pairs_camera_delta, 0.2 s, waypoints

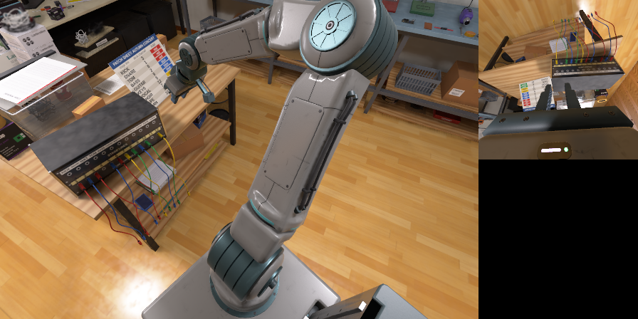R -191 -198 742, -43 24 87, -64 61 -48, 26. Base. Head -44 52. Camera 1613, 0 -62 -79

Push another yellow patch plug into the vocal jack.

position x=+0 y=+8 z=+10 | base forward=+0 left=+0 turn_left=+0.0
